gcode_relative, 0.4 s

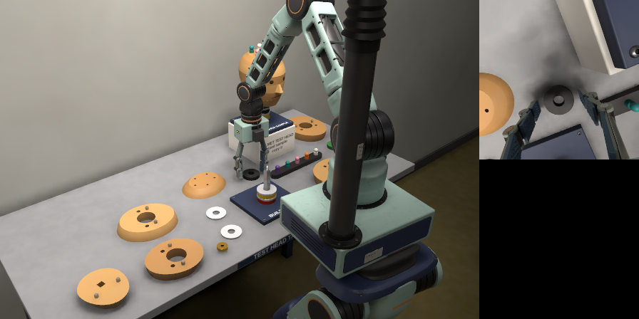R 497 6 26, 0 0 -100, 0 -100 0, 77. Base. Camera -661 691 851, 76 -42 -50, -49 -87 -1

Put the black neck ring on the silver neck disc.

G91 G1 X0.3 Y0.7 Z-1.1 A0.0 B0.0 C0.0 S46.2
